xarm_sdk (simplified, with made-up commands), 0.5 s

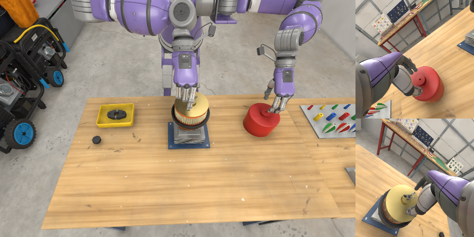R 576 -11 235, 6 0 -100, 100 0 6, 40, tips 15 9 125, 15 84 125, 6 44 74, -10 41 66. L 516 312 133, 0 0 -100, -100 -1 0, 50, tips 15 -14 124, 24 -79 125, 6 -79 125, -10 -40 66. Base. Camera 939 -57 631, -59 2 -81, 3 100 1
right.set_servo_cartesian([575.8, -11.4, 235.0, 176.6, 0.1, 90.2])
right.set_gripper_position(354)
right.move_thumb(14.8, 9.0, 124.5)
right.move_index(15.1, 84.0, 125.1)
right.move_middle(6.2, 43.9, 74.1)
right.move_ring(-9.8, 40.6, 65.9)
left.set_servo_cartesian([516.1, 312.1, 132.9, -179.8, 0.0, -89.7])
left.set_gripper_position(440)
left.move_thumb(15.1, -14.1, 124.2)
left.move_index(23.7, -78.8, 124.9)
left.move_middle(6.0, -78.9, 125.3)
left.move_ring(-9.8, -40.5, 65.9)
base.move(0.0, 0.0, 0.0)

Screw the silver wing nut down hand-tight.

right.set_servo_cartesian([574.3, -6.3, 235.2, 178.0, 0.1, 90.2])
right.move_thumb(14.9, 8.6, 124.5)
right.move_index(15.1, 84.1, 125.1)
right.move_middle(6.2, 43.7, 74.5)
right.move_ring(-9.8, 40.6, 66.0)
left.set_gripper_position(442)
left.move_thumb(15.2, -13.9, 124.2)
left.move_index(23.6, -79.0, 125.0)
left.move_middle(5.9, -79.0, 125.3)
left.move_ring(-9.8, -40.5, 66.0)
base.move(-0.1, -0.2, 0.0)
